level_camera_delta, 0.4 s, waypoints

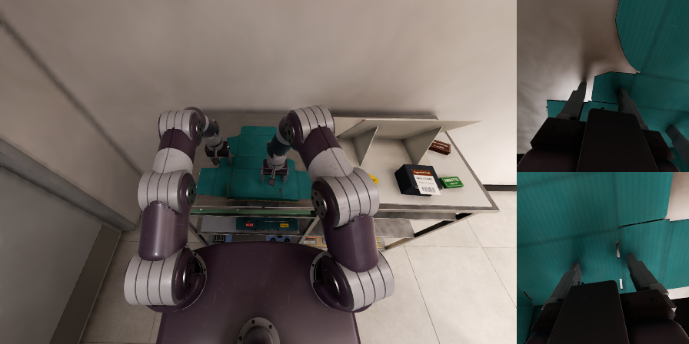R 68 771 465, 0 100 4, 100 0 -3, 85. L -168 771 559, 8 100 4, 100 -8 -5, 59. Base. Head 0 57. Camera 786, 0 84 54, 100 0 0

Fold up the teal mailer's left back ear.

R501508498500499500501 L505503500500500500501 B500500500
